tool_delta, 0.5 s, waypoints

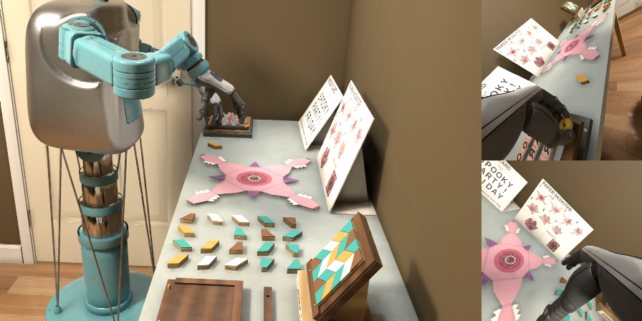R -44 476 1475, 0 100 0, 100 0 -5, 96, tips 15 -12 123, 21 106 124, 4 106 125. L -99 676 2050, -1 100 0, -76 -1 66, 22, tips 15 -26 125, 24 -62 126, 6 -65 125. Base. Camera 733, 1 38 93, 100 -3 0

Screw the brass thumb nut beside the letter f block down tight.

R500500500t500500500i500500500 L499500500501500459481t501491498i499506498m500504499 B500500500
